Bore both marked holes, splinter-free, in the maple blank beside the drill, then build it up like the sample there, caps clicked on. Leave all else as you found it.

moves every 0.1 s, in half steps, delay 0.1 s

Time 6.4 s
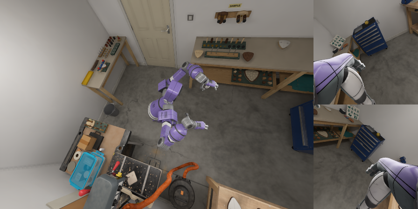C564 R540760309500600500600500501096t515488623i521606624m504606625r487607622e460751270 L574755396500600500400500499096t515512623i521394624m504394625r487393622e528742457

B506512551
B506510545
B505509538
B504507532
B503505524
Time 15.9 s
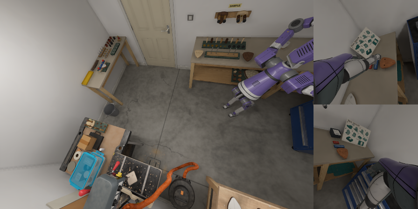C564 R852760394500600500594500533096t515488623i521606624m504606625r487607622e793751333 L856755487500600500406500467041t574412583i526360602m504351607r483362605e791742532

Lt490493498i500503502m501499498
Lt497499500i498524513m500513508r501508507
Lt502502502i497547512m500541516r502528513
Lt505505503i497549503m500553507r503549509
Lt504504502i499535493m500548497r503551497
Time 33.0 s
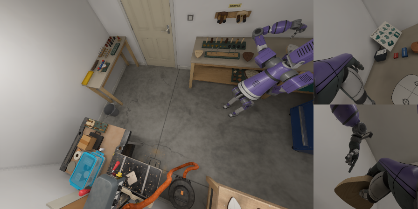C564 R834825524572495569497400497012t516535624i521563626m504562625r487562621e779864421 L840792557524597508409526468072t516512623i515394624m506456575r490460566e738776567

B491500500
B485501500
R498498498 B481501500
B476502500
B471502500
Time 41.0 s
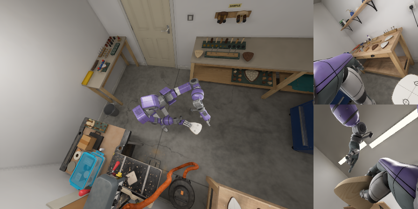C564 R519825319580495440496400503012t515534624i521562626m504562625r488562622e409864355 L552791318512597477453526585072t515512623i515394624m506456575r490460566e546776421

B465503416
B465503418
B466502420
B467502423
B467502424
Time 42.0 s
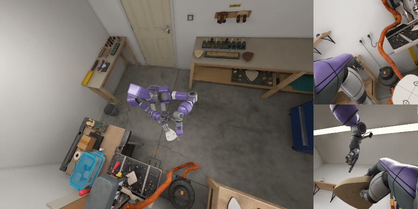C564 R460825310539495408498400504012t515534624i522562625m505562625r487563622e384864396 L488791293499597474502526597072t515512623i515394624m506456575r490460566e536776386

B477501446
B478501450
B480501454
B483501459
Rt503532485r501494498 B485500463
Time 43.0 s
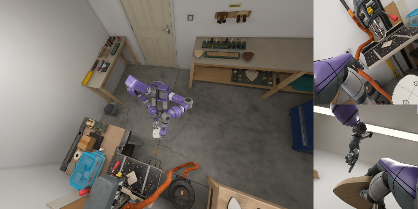C564 R428825319511495401500400505012t515534624i522562625m505562625r488562622e380864425 L451791295492597475530526592072t515512623i515394624m506456575r490460566e521776369

B497500494
hold
hold
hold
hold
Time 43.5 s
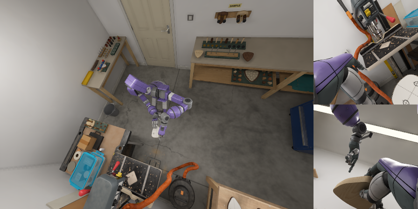C564 R427825320509495401500400505012t515534624i522562625m505562625r488562622e380864427 L448792295491597476531526591072t515512623i515394624m506456575r490460566e520776368

R500500500498500500500
hold
hold
hold
B505500500
B513500500
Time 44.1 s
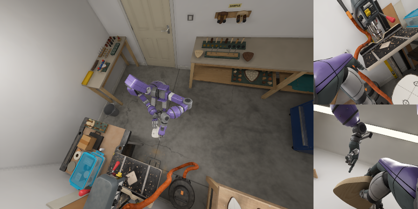C564 R427825320509495401500400505012t515534624i522562625m505562625r488562622e379864426 L448792295491597476531526591072t515512623i515394624m506456575r490460566e520776368

B524500500
B533501501
B542501501
B550501501
B556501500
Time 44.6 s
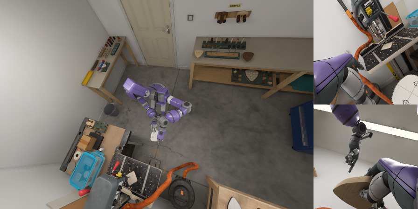C564 R423825307509495401500400505012t515534624i522562625m505562625r488562622e376864414 L445791283491597475531526591072t515512623i515394624m506456575r490460566e516776356

B562501501
B567501501
Rt504532485m500491496 B569501501
B572501501
B572502501
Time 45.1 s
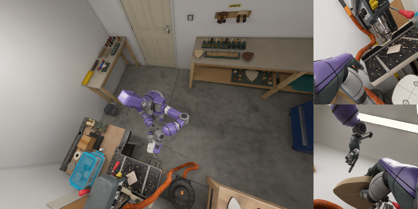C564 R413825276510495401500400505012t515534624i522562625m505562625r488562622e366864382 L435791251491597475531526591072t515512623i515394624m506456575r490460566e506776325

B571502501
B569501501
B563501501
B558501501
B551501500
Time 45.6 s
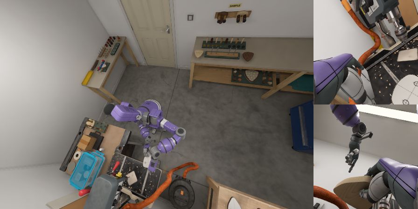C564 R402825240510495401500400505012t516534624i522562625m504562625r488562622e355864347 L424792216492597476531526592072t515512623i515394624m506456575r490460566e496776290

B544501500
B536501500
B527500501
B519500501
B509500500
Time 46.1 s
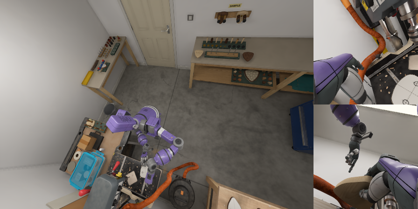C564 R396825220510495401500400505012t516534624i522562625m504562625r488562622e348864326 L418792195492597476531526592072t515512623i515394624m506456575r490460566e489776269

hold
hold
hold
hold
hold
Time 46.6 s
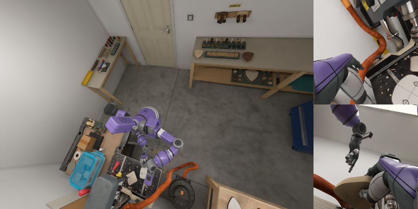C564 R396825218510495401500400505012t516534624i522562625m504562625r488562622e347864324 L418791194492597475531526592072t515512623i515394624m506456575r490460566e489776267

hold
hold
R499504504500498500500 L499518506506500509500t500496501i500504501
R500510508500494500500e478504501 L499538513512500520500t500491501i500509501
R499516513500492500500e467506499 L499554516518498527500t500495501i500505501m500500499r500500499
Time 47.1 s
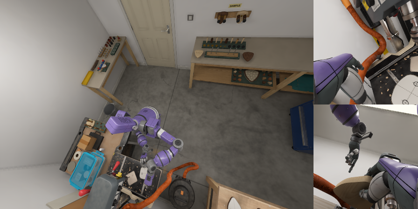C564 R395826218511495401500400505012t516534624i522562625m504562625r488562622e346864324 L417794194488597478529525592068t516510624i515397625m506456575r490460566e490778269

R499516515500492500500e465504497 L500558518521498530500t500497501i500503501
R499518516500492500500e465504499 L500560518521498532500t499497500i500502500m501500500r500499500
R499520516500490500500e463502500 L500562520522498534500t500498500i500504500m500500499r500500499
R497522515502490500500e465502499 L500562520521500532500i500503500
R497522515502490500500e467502499 L498564521521500532500t500500499i500501500m500500501r500500501
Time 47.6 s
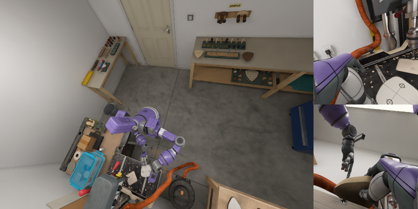C564 R396830222518496402499400504012t516534624i522562625m504562625r488562622e338865324 L416808199464593494523515596058t515503625i515404625m506456574r490459566e494785275

R498520511e475502499 L498564519521498532500t500499500i500499500m500500501r500500501
R499520506500496500500 L498562519521498532500i500499500
R501516504502498500500 L499556516518500529500
R500514502502498502500t501525490i498482493m501493498r500496499 L499548515515500523500
Rt500509497i499494498m500498499r500499500 L500530510509500514500
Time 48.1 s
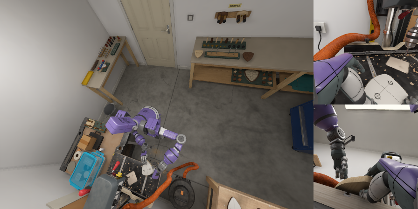C564 R395836224523498403499400502013t516534624i522562625m504562625r488562622e333866325 L414825205438577511520502598057t515502625i515404625m506456574r490460566e497791282

R500504500t500499500i500501500m500501500r500501500
Ri500502500
Rt501499500i500502500m500502500r500502500
Rt501499500i500503500m500502500r500502500
Rt501494500i500505500m500506500r500506500
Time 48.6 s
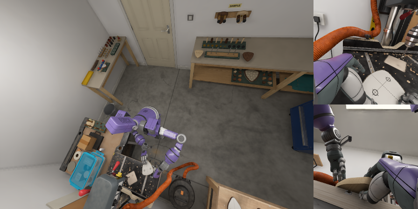C564 R395836225524498403500400502017t515531624i522564625m505564625r488564622e332866325 L414827206434574513520500598057t515502625i515404625m506456574r490460566e497791283

Rt500488500i500510500m500510500r500510499
Rt499489500i499509500m500509500r500510499
hold
Rr500503500
hold
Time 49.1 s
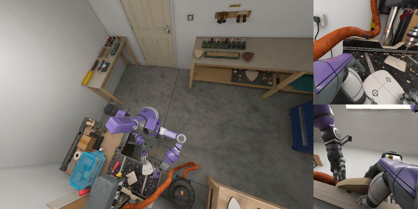C564 R395836224524498403500400502040t515519624i521574625m504574625r488575621e332866325 L414827206434574513520500598057t515502625i515404625m506456574r490460566e497791283

R499500504t500498500i500502500m500502500r500501500
R494500528502500500500t500496500i500505500m500504500r500504500
R487502554t500496500i500504500
R484502567
R483502565502500502500
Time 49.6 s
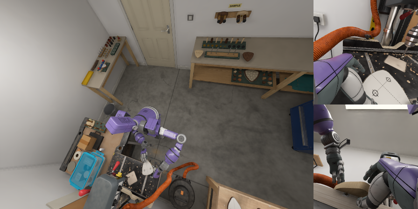C564 R394837232524499403500400501048t515515624i521579625m504579625r488579621e331867330 L414827206434574513520500598057t515502625i515404625m506456574r490460566e497791283

R490500539
R497500513
hold
R500500500
R502498500500496498500t500498500i500502500m500502500r500502500
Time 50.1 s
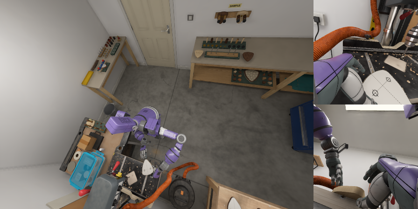C564 R392837239524500403500400500049t515515624i521579625m504579625r488580621e328867339 L414827206434574513520500598057t515502625i515404625m506456574r490460566e497791283

R512490497504474491500t500492500i500508500m500508500r500508500
R523480495511448485500t500487500i500513500m500513500r500513500
R528474496522430481500t500483500i500516500m500517500r500515500e417478428 L500500498
R528476496533422481500t500482500i500516500m500517500r500516500e408466414
R520480498543422482500t500485498i500511499m500515499r500514500e415458418
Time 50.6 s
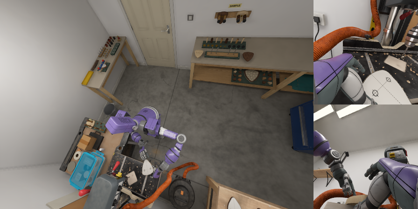C564 R399832239565507425491402482087t515496625i521598626m504597626r488597622e313863325 L414827206434574513520500598057t515502625i515404625m506456574r490460566e497791283

R512484497552428485500i500508498r500510500e423452429
R499486496565438488500t500497499m500504500
R489486494572448493500
R478486493572462495500e561536538
R469490488571478497500e563530525
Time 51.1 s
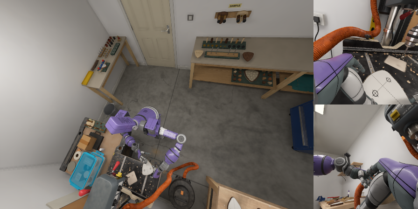C564 R400829240594524474502425434096t515488623i521602626m504606625r488607622e304858317 L414827206434574513520500598057t515502625i515404625m506456574r490460566e497791283

R458494476575492498500e541512499
R446488467581504495500e511496475
R437482463582516492500e488484462
R434478461574526490500e479480458
R450486470554526492500e490486472 L498508502498498500500t500505500i500495500
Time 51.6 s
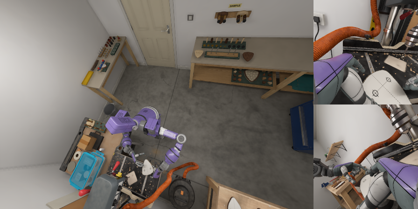C564 R387826233595529493498484401096t515488623i521602625m504606626r488607622e311860315 L414827206434574513520500598057t515502625i515404625m506456574r490460566e497791283

R480506484522514497500 L497526507495496503500t500506500
R507520496498504502500 L494538510491496506500
R521526502491500506500e502506510 L488538511491498506500i500499500
R519518502e499502504 L488526509493498504500
R508508500e496500501 L493514504
